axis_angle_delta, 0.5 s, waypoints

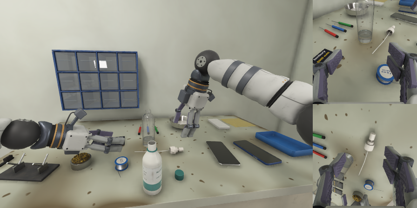R 569 -157 121, 24 21 -95, -93 -23 -29, 72. L 570 88 83, 49 -79 -37, -85 -52 0, 86. Camera 148 -11 306, 97 -12 -23, -12 -99 0

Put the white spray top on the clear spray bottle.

right position: 0.3 0.1 -1.6; rotation: 0.30 0.67 -0.68 17.1
left position: 0.0 0.0 0.0
